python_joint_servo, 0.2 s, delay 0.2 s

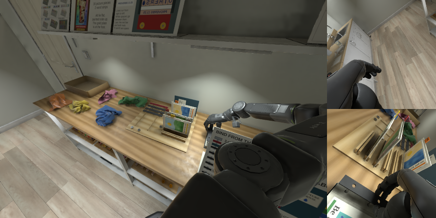R joints 73 119 -108 95 140 -38 -76, 183 -604 72, -1 0 -100, 94 33 -1, 17, tips 15 30 124, 24 62 125, 6 63 125, -10 42 56, -22 41 51. L joints 101 94 -62 141 83 -105 70, 275 380 344, 0 0 -100, -87 -50 0, 96, tips 15 12 123, 21 -106 124, 4 -106 125, -13 -107 122, -28 -104 102. Torso joints 376. Base. Head -43 39. Camera 51 -60 620, 57 -53 -62, -68 -73 0
right.servo_j([1.273, 2.069, -1.878, 1.662, 2.437, -0.667, -1.330])
right.gripper.move(0.017)
right.move_thumb(0.015, 0.030, 0.124)
right.move_index(0.024, 0.062, 0.125)
right.move_middle(0.006, 0.063, 0.125)
right.move_ring(-0.010, 0.042, 0.056)
right.move_little(-0.022, 0.041, 0.051)
left.servo_j([1.757, 1.636, -1.075, 2.458, 1.453, -1.840, 1.230])
left.gripper.move(0.096)
left.move_thumb(0.015, 0.012, 0.123)
left.move_index(0.021, -0.106, 0.124)
left.move_middle(0.004, -0.106, 0.125)
left.move_ring(-0.013, -0.107, 0.122)
left.move_little(-0.028, -0.104, 0.102)
torso.move(0.376)
base.move(0.000, 0.000, 0.000)
head.move(-0.753, 0.673)

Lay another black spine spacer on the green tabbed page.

right.servo_j([1.268, 2.078, -1.882, 1.681, 2.430, -0.652, -1.324])
right.gripper.move(0.003)
right.move_thumb(0.016, 0.042, 0.121)
right.move_index(0.023, 0.056, 0.123)
right.move_middle(0.006, 0.059, 0.124)
right.move_ring(-0.011, 0.042, 0.056)
right.move_little(-0.021, 0.041, 0.051)
head.move(-0.751, 0.672)
